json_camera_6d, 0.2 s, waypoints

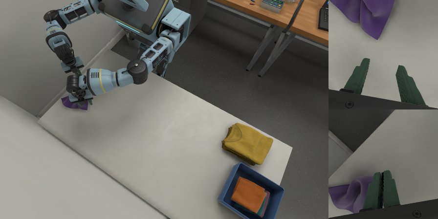R -540 -222 1190, -1 41 91, 89 -42 20, 4. L -455 -33 1089, -11 42 90, 95 -23 22, 46. Base. Camera 1898, 1 -41 -91
{"right": {"position": [-0.540, -0.222, 1.190], "rotation": [-0.462, -0.809, 0.363, 0.887, -0.418, 0.198], "gripper": 0.004}, "left": {"position": [-0.455, -0.033, 1.089], "rotation": [-0.303, -0.877, 0.373, 0.946, -0.232, 0.225], "gripper": 0.046}, "base": [0.000, 0.000, 0.000]}

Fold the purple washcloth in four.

{"right": {"position": [-0.522, -0.233, 1.201], "rotation": [-0.399, -0.836, 0.375, 0.917, -0.361, 0.172], "gripper": 0.000}, "left": {"position": [-0.456, -0.037, 1.092], "rotation": [-0.236, -0.891, 0.388, 0.966, -0.172, 0.193], "gripper": 0.046}, "base": [0.000, 0.000, 0.000]}
